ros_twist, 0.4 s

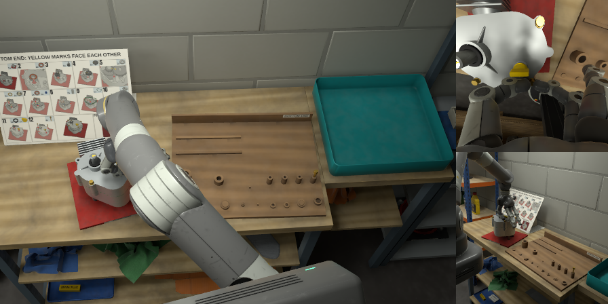R 622 292 166, 0 0 -100, 3 -100 0, 4, tips 0 -15 158, 30 103 172, 0 12 160, -30 105 171. Base. Camera -160 240 1441, 52 -15 -84, -21 -98 4

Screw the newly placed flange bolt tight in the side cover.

twist: {linear: {x: 0.000, y: -0.001, z: 0.002}, angular: {x: 0.00, y: 0.00, z: 0.38}}
gripper: {position: 0.006}
thumb: {thumb_x: 0.000, thumb_y: -0.018, thumb_z: 0.008}
index: {index_x: 0.000, index_y: 0.015, index_z: -0.009}
middle: {middle_x: 0.000, middle_y: 0.028, middle_z: 0.013}
ring: {ring_x: 0.000, ring_y: 0.014, ring_z: -0.009}
cmd_vel: {linear: {x: 0.000, y: 0.000}, angular: {z: 0.000}}
